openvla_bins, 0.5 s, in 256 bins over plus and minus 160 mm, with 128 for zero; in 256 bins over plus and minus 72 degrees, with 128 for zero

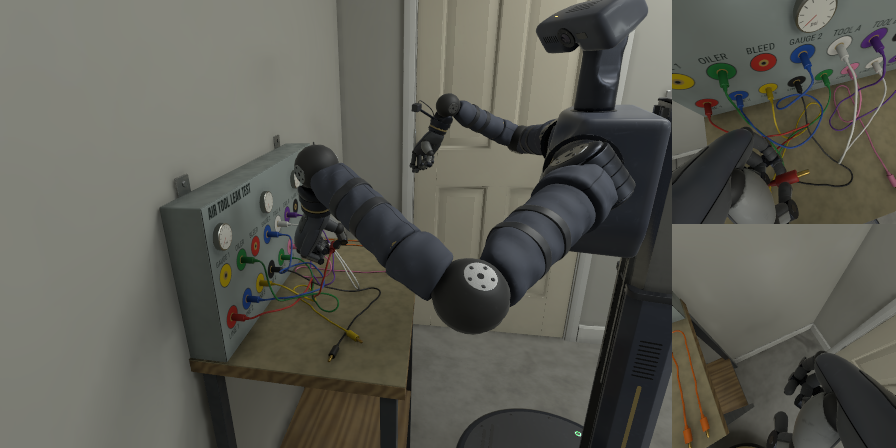R 275 -167 1323, -10 98 -17, -38 12 92, 11, tips 17 28 106, 17 66 108, 6 43 74, -10 40 66, -22 39 60. L -1 58 825, 59 56 58, 80 -50 -33, 2, tips 18 -34 106, 18 -57 107, 7 -45 63, -10 -43 56, -22 -42 51. Base. Camera 1369, -5 -94 -35

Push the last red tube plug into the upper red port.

128 128 128 128 128 128 29 128 128 128 128 128 128 128 128 128 128 128 128 128 128 128 104 122 145 130 76 89 0 128 128 128 128 128 128 128 128 128 128 128 128 128 128 128 128 128 128
